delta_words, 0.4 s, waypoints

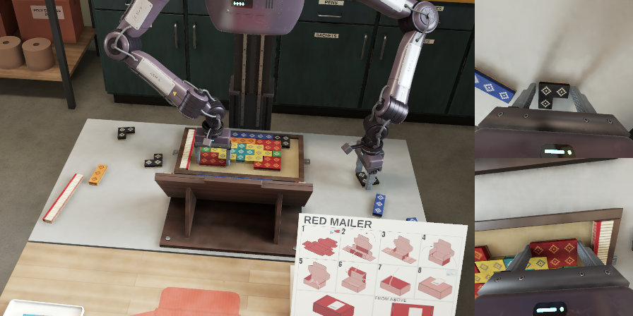R -54 1188 1374, 0 100 0, -100 0 8, 89. L 444 1200 1315, 0 100 0, -21 0 98, 72. Base. Camera 1204, 2 65 76, 100 -2 0

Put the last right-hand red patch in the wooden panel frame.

R down 1 open 13 L down 2 away 1 cw 1 close 15 B500500500
